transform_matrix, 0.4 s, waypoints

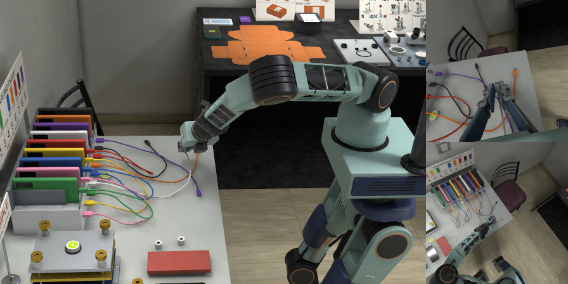R 479 -235 72, 23 -66 -71, -97 -24 -9, 12. Base. Camera 532 1285 1041, -8 -84 -53, -100 7 4
matrix: 0.112 -0.966 0.234 0.479 -0.709 -0.242 -0.662 -0.235 0.697 -0.092 -0.712 0.072; gripper: 0.012
base: 0.000 0.000 0.000

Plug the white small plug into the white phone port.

matrix: 0.231 -0.855 0.464 0.527 -0.860 -0.402 -0.315 -0.223 0.456 -0.326 -0.828 0.120; gripper: 0.000
